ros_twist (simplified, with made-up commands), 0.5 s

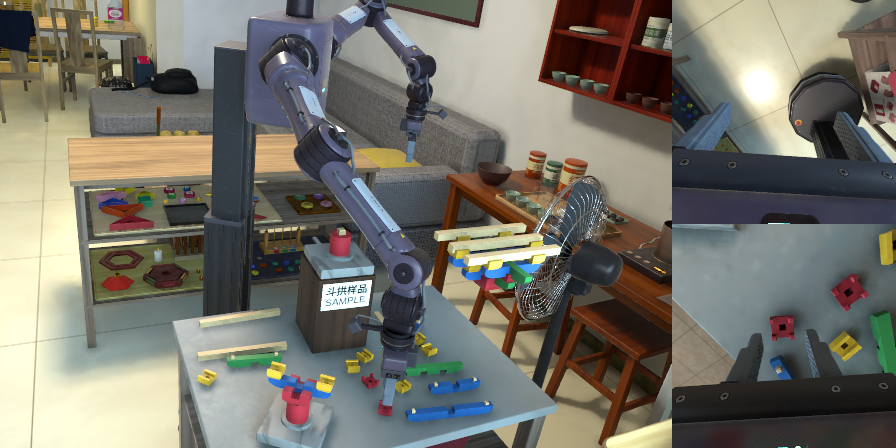R 411 -597 56, 1 0 -100, -3 100 0, 45. L 398 331 290, 0 0 -100, 0 -100 0, 110. Base. Camera 357 -1580 854, -8 91 -41, 99 14 10

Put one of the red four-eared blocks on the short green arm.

right_twist: {linear: {x: 0.000, y: -0.005, z: -0.070}, angular: {x: 0.01, y: 0.02, z: -0.02}}
right_gripper: {position: 0.005}
left_twist: {linear: {x: 0.001, y: 0.000, z: 0.000}, angular: {x: 0.00, y: 0.00, z: 0.00}}
left_gripper: {position: 0.110}
cmd_vel: {linear: {x: 0.000, y: 0.000}, angular: {z: 0.000}}
